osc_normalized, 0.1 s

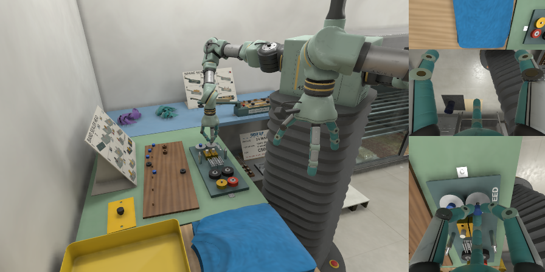R 154 -475 71, 0 0 -100, -42 91 0, 13, tips 0 -13 146, 14 8 146, -11 7 146. L 436 122 360, 0 0 -100, 0 -100 0, 142, tips 0 82 147, 71 -41 147, -71 -41 147. Base. Camera 971 299 674, -63 -63 -46, -69 72 -4

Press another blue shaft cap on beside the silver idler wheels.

[0.000, 0.000, 0.000, 0.000, 0.000, 0.000, 0.99, 0.000, 0.000, 0.000, 0.014, 0.003, 0.008, -0.012, 0.009, 0.003, 0.000, 0.000, 0.000, 0.000, 0.000, 0.000, -1.00, 0.000, 0.000, 0.000, 0.000, 0.000, 0.000, 0.000, 0.000, 0.000, 0.000, 0.000, 0.000]
